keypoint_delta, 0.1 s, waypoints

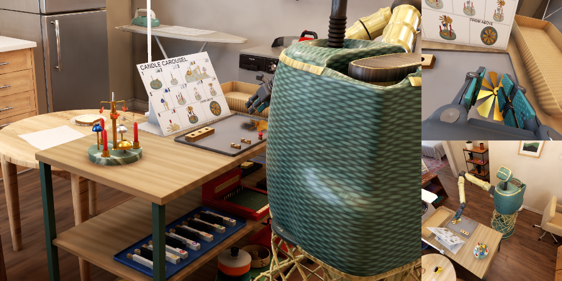R 191 608 2158, -42 68 60, 82 0 57, 36. Base. Camera 708, 1 33 94, 100 -2 0

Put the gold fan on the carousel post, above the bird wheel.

R516505511504501505507501501 B500500500
